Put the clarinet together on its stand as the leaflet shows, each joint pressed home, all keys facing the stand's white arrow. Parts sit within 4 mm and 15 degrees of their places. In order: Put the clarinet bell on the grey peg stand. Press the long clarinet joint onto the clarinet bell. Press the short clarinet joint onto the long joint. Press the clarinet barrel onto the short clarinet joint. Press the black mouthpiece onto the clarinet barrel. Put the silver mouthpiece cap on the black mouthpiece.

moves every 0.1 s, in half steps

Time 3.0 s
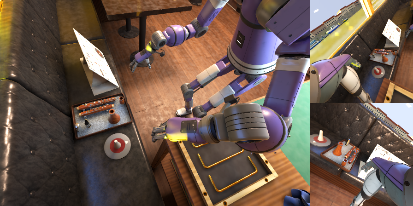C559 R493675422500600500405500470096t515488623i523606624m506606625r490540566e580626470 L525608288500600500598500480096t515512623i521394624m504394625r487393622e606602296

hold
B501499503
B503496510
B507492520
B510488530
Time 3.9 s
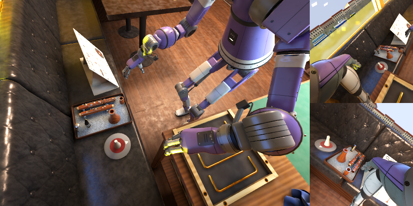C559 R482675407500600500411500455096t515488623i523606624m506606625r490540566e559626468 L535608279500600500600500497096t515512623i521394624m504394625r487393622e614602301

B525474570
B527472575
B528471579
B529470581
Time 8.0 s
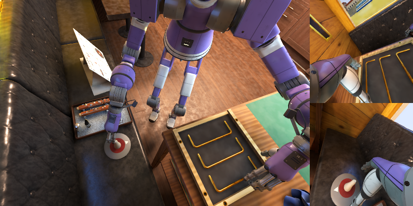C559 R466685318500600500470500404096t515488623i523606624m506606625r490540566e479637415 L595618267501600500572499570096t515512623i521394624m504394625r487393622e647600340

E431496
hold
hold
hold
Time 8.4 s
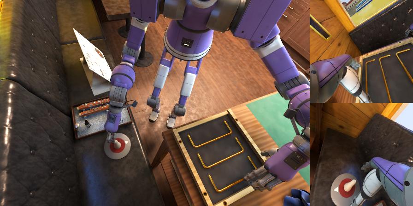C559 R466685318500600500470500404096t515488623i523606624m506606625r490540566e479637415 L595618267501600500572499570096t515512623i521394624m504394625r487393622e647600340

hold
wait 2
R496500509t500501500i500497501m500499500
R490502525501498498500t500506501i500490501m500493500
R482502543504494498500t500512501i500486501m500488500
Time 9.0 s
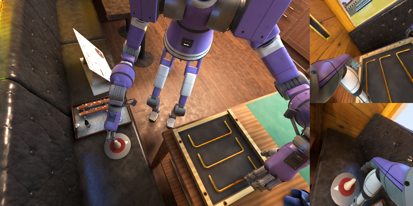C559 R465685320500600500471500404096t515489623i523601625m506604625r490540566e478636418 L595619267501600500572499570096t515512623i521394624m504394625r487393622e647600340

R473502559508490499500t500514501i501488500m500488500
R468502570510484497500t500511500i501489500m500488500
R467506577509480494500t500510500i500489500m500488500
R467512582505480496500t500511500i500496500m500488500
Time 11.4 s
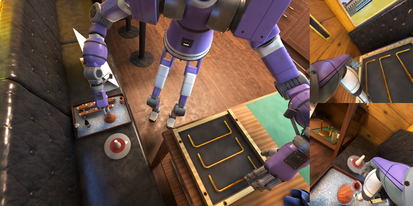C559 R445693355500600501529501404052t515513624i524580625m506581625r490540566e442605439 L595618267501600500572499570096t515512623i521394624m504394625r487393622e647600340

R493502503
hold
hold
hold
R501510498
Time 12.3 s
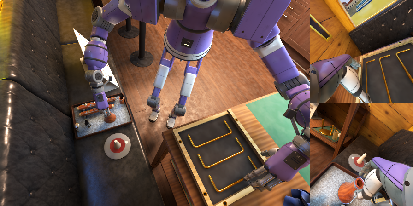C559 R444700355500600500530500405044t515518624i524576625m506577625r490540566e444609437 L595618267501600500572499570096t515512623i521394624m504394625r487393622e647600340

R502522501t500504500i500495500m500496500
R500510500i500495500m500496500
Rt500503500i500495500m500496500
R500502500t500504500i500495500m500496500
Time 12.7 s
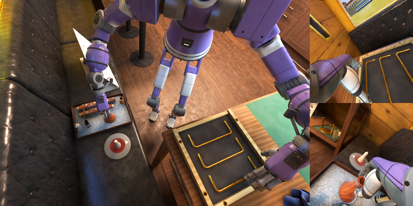C559 R445703355500600500530500405034t515521624i524570625m506572625r490540566e445611436 L595618267501600500572499570096t515512623i521394624m504394625r487393622e647600340

Ri500495500m500496500
Rt500499500i500500499m500496500
Ri500500499m500496500
Rt500505499i500496499m500499499
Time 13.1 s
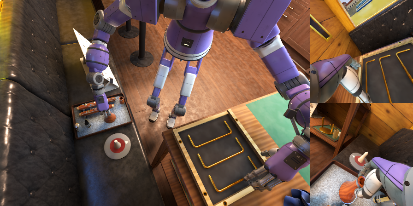C559 R445703355500600500530500405032t515521624i524568625m506567625r490540566e445611436 L595619267501600500572499570096t515512623i521394624m504394625r487393622e647600340

Rt501514497i499492499m500497498r500500498
Rt501513498i499493499m500498499r500500497
Rt501514498i499493499m500496499r500500497
R500498500t501515497i499491498m500495499r500500497
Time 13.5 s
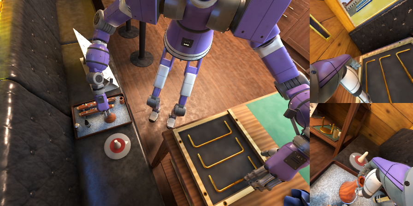C559 R445703355500600500530500405029t515524624i524567626m506568625r490540563e445611436 L595618267501600500572499570096t515512623i521394624m504394625r487393622e647600340

R500492500t502516496m500494498r500500497
R500484497t502517495i498489497m500492497r500500497
R502466487503498500500t502518495i498488497r500500497
R508450474504494498500r500501497
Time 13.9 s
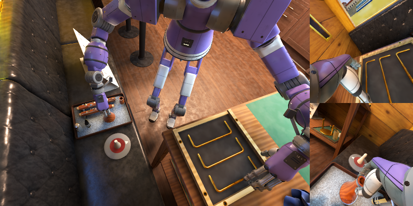C559 R445698354500600501531501405028t515524624i524567626m506568625r490541559e444609436 L595618267501600500572499570096t515512623i521394624m504394625r487393622e647600340

R513436453504488498500t502519495i498488497m500491497r500501497
R522432437505484496500t502521494i498487496m500490497
R525432422505480496500t502523494i498486496r500501498
R530436416502480497500
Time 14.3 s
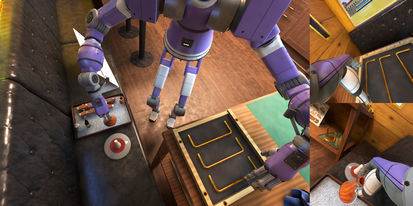C559 R450684340502600504543503410028t515524624i524567626m506567625r490542556e439607428 L595618267501600500572499570096t515512623i521394624m504394625r487393622e647600340

R532438413498480499500t502523493r500501499
R536442411497480500500
R536454411494484501500
R539466410493486503500
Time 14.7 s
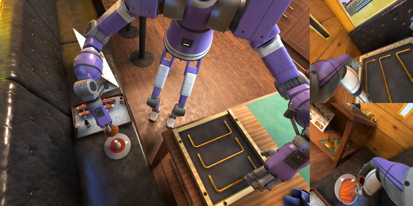C559 R458673320501600502555501416027t515525624i525567626m506567625r490543556e439612413 L595618267501600500572499570096t515512623i521394624m504394625r487393622e647600340

R536490425496490502500
R529510442497494500500
R518520464
R508520481
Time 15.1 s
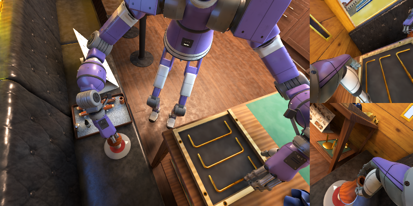C559 R463675310500600501558501419027t515525624i525567626m506567625r490543556e444617400 L595619267501600500572499570096t515512623i521394624m504394625r487393622e647600340

R503512495
hold
hold
R500506500498500499500
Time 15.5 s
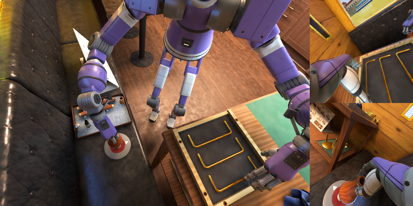C559 R463676309500600500558500418027t515525624i525567626m506567625r490543556e445618400 L595618267501600500572499570096t515512623i521394624m504394625r487393622e647600340

R499512502
R499522502500500497500
R500528500498500496500
R500534500
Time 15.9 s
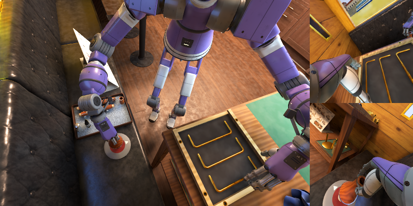C559 R463681309502600499558498419027t515525624i525567626m506567625r490543556e446619400 L595619267501600500572499570096t515512623i521394624m504394625r487393622e647600340

R499538502
R500540500
R500540500
R500540500i497485495
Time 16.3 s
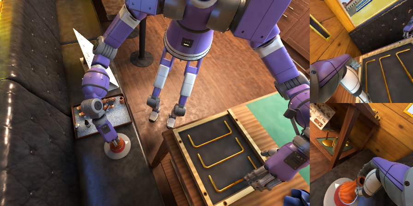C559 R463690309502600499558498419027t515525624i525567626m506567625r490543556e450621398 L595619267501600500572499570096t515512623i521394624m504394625r487393622e647600340

R500540500
R500538500
R500538500
R500530500
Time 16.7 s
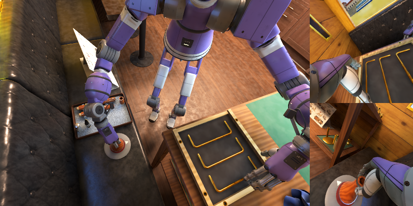C559 R463699309503600499558498419028t515524624i524566625m506567625r490543556e453624396 L595619267501600500572499570096t515512623i521394624m504394625r487393622e647600340

R500522500
R500514500
R500508500
hold
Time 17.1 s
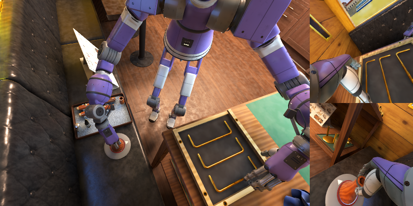C559 R463701309502600499558498419027t515525624i524566625m506567625r490543556e455625395 L595618267501600500572499570096t515512623i521394624m504394625r487393622e647600340

hold
R500502500t502517496i498489497m500493498
Rt501506499i499496499m500497499
Rt500499500i500501500m500501500
Rt500499500i500501500
Rt500499500i500502500m500502500
Rt500498500i500502500m500502500
Rt500495500i500507500m500506500r500499502
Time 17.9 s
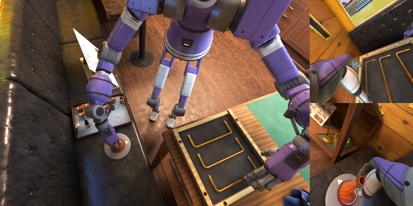C559 R463701309502600499558498419034t515521624i524570626m506570625r490543556e455625394 L595619267501600500572499570096t515512623i521394624m504394625r487393622e647600340

Rt500490500i500511500m500511500r500499505
Rt500489500i499512500m500512500r500499505
Rt500493500r500499506
Rr500499505
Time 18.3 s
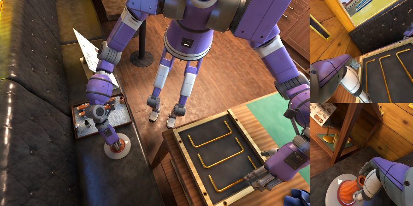C559 R463701309502600499558498419057t515511625i523583626m506583625r490541563e455625394 L595618267501600500572499570096t515512623i521394624m504394625r487393622e647600340

Rr500499504
hold
Rr500500501
Rr500500501
R500498500
R500494500
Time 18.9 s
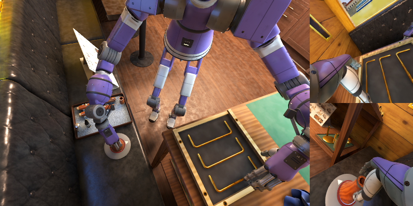C559 R463701309502600499558498418058t515510624i523583626m506583625r490540566e455625395 L595619267501600500572499570096t515512623i521394624m504394625r487393622e647600340

R500484500
R497474500502502501500
R494466501503508500500
R490462503501516498500t500503500i500498500m500497500
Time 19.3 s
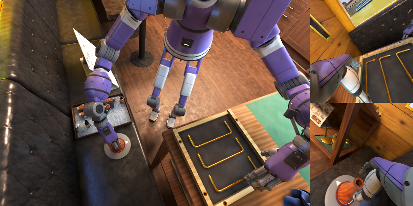C559 R463695309502600500555499416058t515510624i523583626m506583625r490540566e452623397 L595619267501600500572499570096t515512623i521394624m504394625r487393622e647600340

R484466506502524497500t500508500i500492500m500492500
R475472507505530496500t500511500i500489500m500489500
R471480506505536496500t500506499i500498499m500498499r500500499
R470486508507538497500t499500500i500498500m500499500r501500500
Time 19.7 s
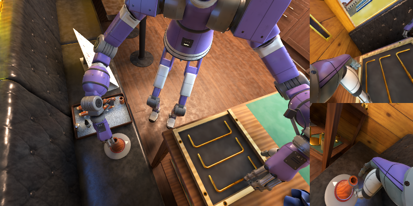C559 R457690311505600502533500406041t515520624i523576625m506575625r490540566e450622402 L595619267501600500572499570096t515512623i521394624m504394625r487393622e647600340

R469488510507538497500t500502500i500497500m500497500r500500501
R466488510507538497500t500506500i500495500m500495500r500500499
R465490512507538497500t500501500i500498500m500499500r499500500
R466492513507538500500t500503500i500497500m500498500
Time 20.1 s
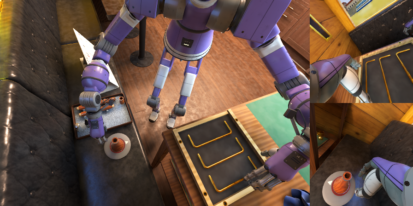C559 R450687313508600506506505400035t515522624i523572626m506572625r490540566e449622406 L595619267501600500572499570096t515512623i521394624m504394625r487393622e647600340

R468494514507538500500t500499500i501500500m501500500
R469494513507538500500m500499500
R467496516507538500500i500501500
R467496516507538500500
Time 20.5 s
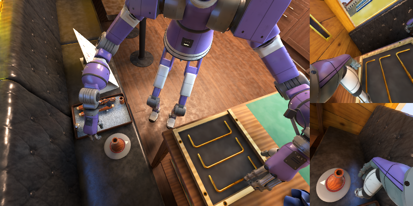C559 R443686317510599508477510403035t515522624i524572626m506571625r490540566e451623409 L595619267501600500572499570096t515512623i521394624m504394625r487393622e647600340

R467498519509538501500
R469502520509538501500
R472504519508538503500
R472504522508538503500
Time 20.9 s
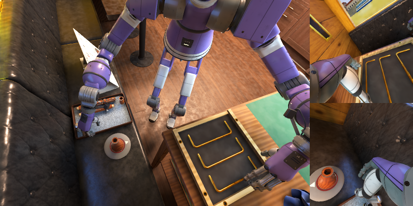C559 R437686321512599511451515414035t515522624i524572626m506571625r490540566e453625410 L595618267501600500572499570096t515512623i521394624m504394625r487393622e647600340

R474506523508538503500
R474508526509538504500
R476510527508538506500
R479512529508536506500
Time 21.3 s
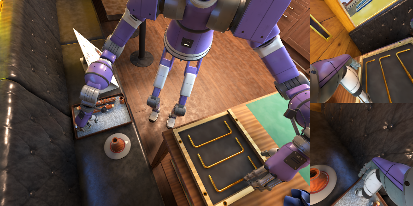C559 R431688327513598513428518433035t515522624i524572626m506571625r490540566e457627411 L595619267501600500572499570096t515512623i521394624m504394625r487393622e647600340

R481512531508536506500
R484514530507538505500
R485516531505538506500
R487516532507538507500
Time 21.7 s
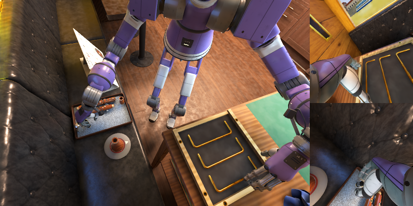C559 R428691333513598514412518456035t515522624i524572626m506571625r490540566e461630411 L595618267501600500572499570096t515512623i521394624m504394625r487393622e647600340

R489516534507538507500
R490514535507538507500
R492516536505538506500
R492516536505538506500
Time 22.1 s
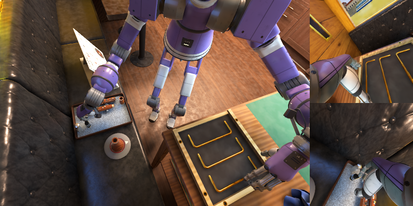C559 R425694341512598515402515484035t515522624i524572626m506571625r490540566e466632410 L595618267501600500572499570096t515512623i521394624m504394625r487393622e647600340

R493516534504538508500
R495516535506538509500
R496516537504538508500
R496514534503536510500
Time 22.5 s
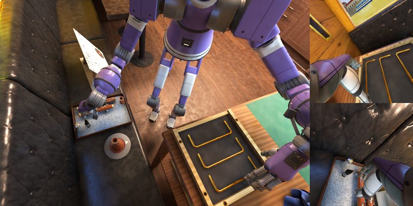C559 R424698349511598514401509512035t515522624i524572626m506571625r490540566e470634409 L595618267501600500572499570096t515512623i521394624m504394625r487393622e647600340

R497516535503536510500
R496516537501538508500
R498516538501538508500e511502495
R499514536501538508500
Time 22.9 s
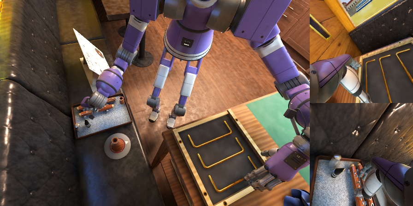C559 R423701356508599512408502539035t515522624i524572626m506571625r490540566e474635408 L595618267501600500572499570096t515512623i521394624m504394625r487393622e647600340

R498514538501538508500
R498516538501538508500
R498516538499538509500
R499514536499538509500
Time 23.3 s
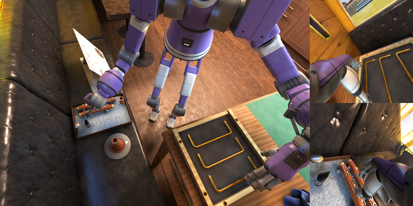C559 R423704364505599510423498564035t515522624i524572626m506571625r490540566e477636406 L595619267501600500572499570096t515512623i521394624m504394625r487393622e647600341

R498514538499538509500
R499514536497538508500
R498514538497538508500
R498514538497536508500
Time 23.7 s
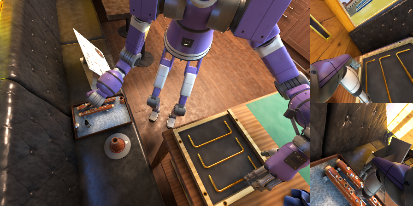C559 R422707372502600507444495583035t515522624i524572626m506571625r490540566e479637405 L595618267501600500572499570096t515512623i521394624m504394625r487393622e647600341

R497514535495536507500
R496510529497530505500
R497506522498522503500
R498504516499514502500
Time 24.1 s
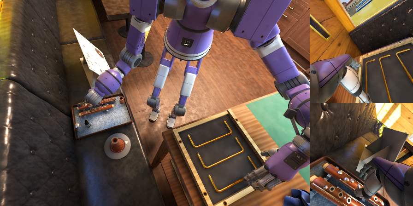C559 R421709378499600504462496592035t515522624i524572626m506571625r490540566e480637405 L595618267501600500572499570096t515512623i521394624m504394625r487393622e647600341

R499502509499508502500
hold
hold
hold
R498508499
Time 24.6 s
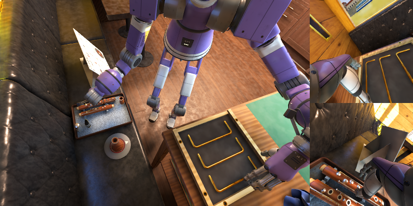C559 R421710379499600504464496593035t515522624i524572626m506571625r490540566e480637405 L595618267501600500572499570096t515512623i521394624m504394625r487393622e647600341

R498520499502498501500
R499532502
R499538502
R499536502
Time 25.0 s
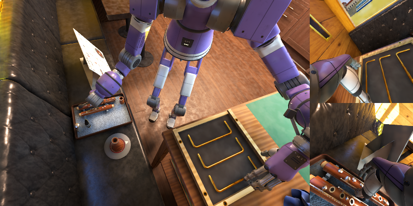C559 R421716379499600504463495593035t515522624i524572626m506571625r490540566e478637402 L595618267501600500572499570096t515512623i521394624m504394625r487393622e647600341

R499528502t500503500i500497500m500498500
R500516500t500505500i500494500m500495500
R501508498t500504500
R500504500t500498500i500494500m500495500
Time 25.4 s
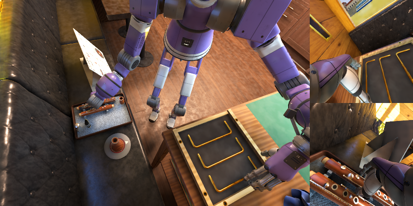C559 R421720379498600504463495593028t515525624i524567626m506568625r490540566e477636400 L595618267501600500572499570096t515512623i521394624m504394625r487393622e647600341

Rt500505499i500496499m500498499
Rt502519495i499491497m500492497r500500498
Rt503533488i498485495m500487494r501500497
Rt504536485i497483494m499485493
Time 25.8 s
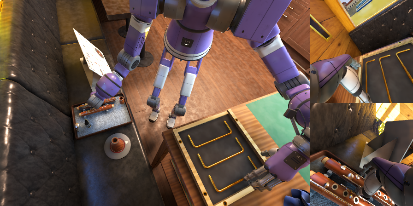C559 R421720379498600504463496593024t515527624i524566625m506566625r490540564e477636400 L595619267501600500572499570096t515512623i521394624m504394625r487393622e647600341

Ri497482493m499484493r500500497
Ri498481494r500500497
R502494501t504534486
R500484500501498498500r500500497
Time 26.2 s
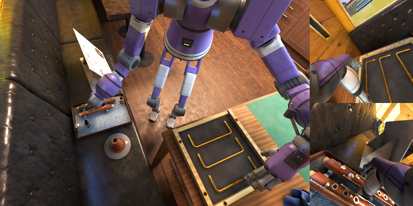C559 R421720379498600504463495593024t515528624i524566626m506566625r490540561e478636400 L595619267501600500572499570096t515512623i521394624m504394625r487393622e647600341

R500470497504494501500
R499460494508490503500
R502452490511484505500r500501498e503504520 L500500500
R502452487517478507500
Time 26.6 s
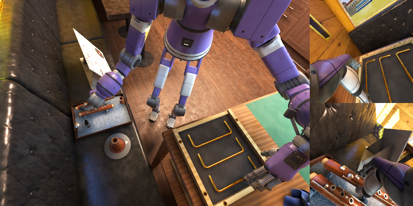C559 R421712378496600509457490590024t515527624i525566626m506566625r490541558e479637403 L595618267501600500572499570096t515512623i521394624m504394625r487393622e647600340

R501454481521472508500
R500458476521470508500r500501499
R501460471521472508500
R503462468521472508500
